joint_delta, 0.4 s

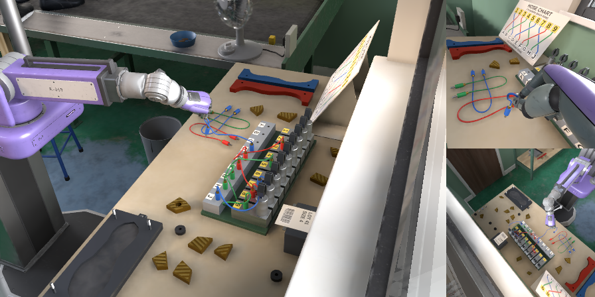R joints -8 93 18 40 -67 -27, 589 218 146, -18 37 -91, 81 58 7, 0, tips 18 50 121, 16 59 122, 6 33 78, -8 29 64, -17 31 57. Torso joints 590. Base. Camera 1186 -884 962, -34 72 -61, 92 40 -4

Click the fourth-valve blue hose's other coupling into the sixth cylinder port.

R513485499509503479500t506541467i509457474m501499496r499500499l501500501 B500500500
